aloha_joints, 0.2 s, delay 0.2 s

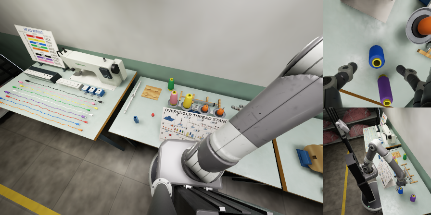R joints 40 22 -16 119 0 46 -89, 334 -370 891, 3 1 -100, 98 21 3, 95, tips 0 -60 176, 30 125 157, 0 58 178, -30 124 157. Torso joints 714. Base. Camera 8 162 1567, 51 4 -86, 9 -100 0
[0.705, 0.384, -0.281, 2.080, -0.002, 0.806, -1.553, 0.62, 0.000, -0.060, 0.176, 0.030, 0.125, 0.157, 0.000, 0.058, 0.178, -0.030, 0.124, 0.157, 0.714, 0.000, 0.000, 0.000]

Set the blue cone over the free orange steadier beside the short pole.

[0.709, 0.414, -0.271, 2.091, 0.027, 0.758, -1.548, 0.55, 0.000, -0.052, 0.176, 0.030, 0.125, 0.157, 0.000, 0.050, 0.178, -0.030, 0.124, 0.158, 0.714, 0.000, 0.000, 0.000]
